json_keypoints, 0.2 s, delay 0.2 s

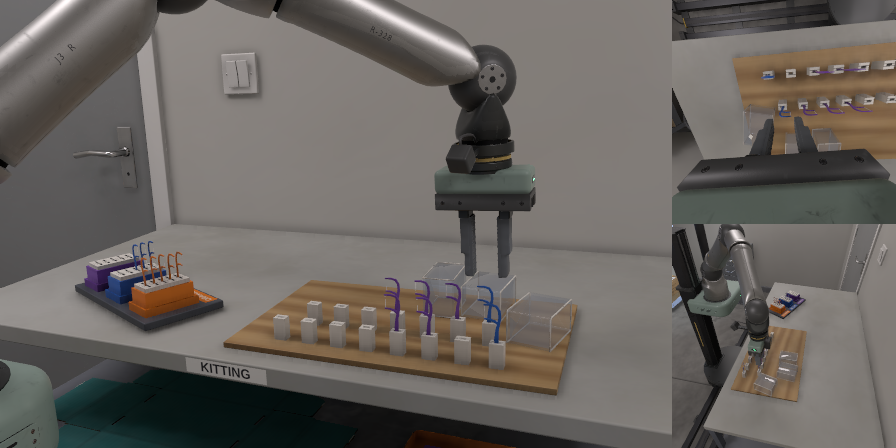R 453 -469 109, 0 -3 -100, -2 100 -3, 29. Base. Camera -343 -639 359, 88 41 -23, 41 -91 -5
{"arm": {"points": [453.5, -465.5, 228.9, 453.9, -493.9, 109.8, 453.0, -445.1, 108.2]}, "base": [0.0, 0.0, 0.000]}

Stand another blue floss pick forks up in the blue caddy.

{"arm": {"points": [453.4, -464.2, 202.4, 453.8, -492.6, 83.2, 452.9, -443.8, 81.6]}}
